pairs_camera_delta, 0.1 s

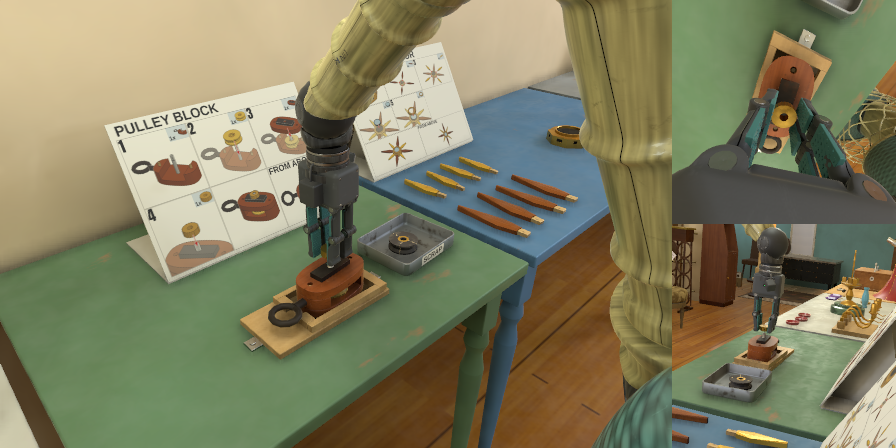R -9 36 849, 2 87 50, 75 32 -58, 27. Camera 569, -1 -87 -50

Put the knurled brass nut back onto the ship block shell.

position x=+0 y=+10 z=+6 grip=-27
